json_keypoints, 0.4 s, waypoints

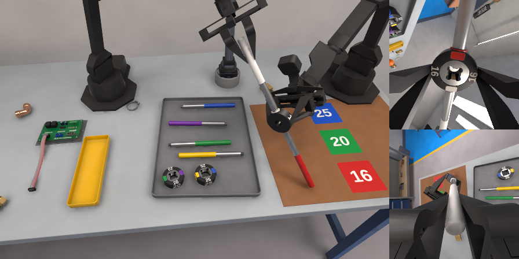R 334 -7 326, 41 46 -79, 5 -87 -48, 16. L 406 77 191, 79 -62 2, 51 67 53, 59. Camera 839 -132 647, -67 -1 -75, 2 100 -2
{"right": {"points": [285.5, -62.9, 420.5, 333.4, 8.1, 334.6, 335.3, -22.9, 317.4]}, "left": {"points": [311.3, 150.9, 188.4, 426.0, 103.6, 212.5, 385.3, 50.1, 170.1]}}

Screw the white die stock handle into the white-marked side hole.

{"right": {"points": [285.8, -62.4, 420.8, 343.8, -0.5, 334.9, 326.9, -12.2, 319.0]}, "left": {"points": [311.1, 150.7, 188.6, 423.6, 100.6, 209.4, 388.3, 53.9, 172.5]}}
